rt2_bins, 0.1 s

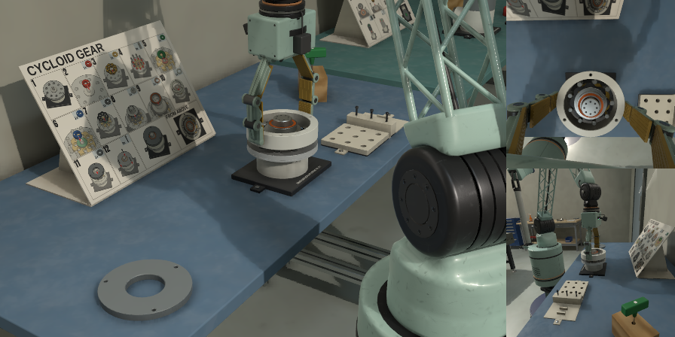R -121 -573 106, 0 0 -100, -98 -22 0, 149. Base. Camera 691 471 653, -52 -73 -44, -81 58 -2

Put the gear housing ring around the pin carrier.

0 128 128 125 128 128 128 53 128 128 128
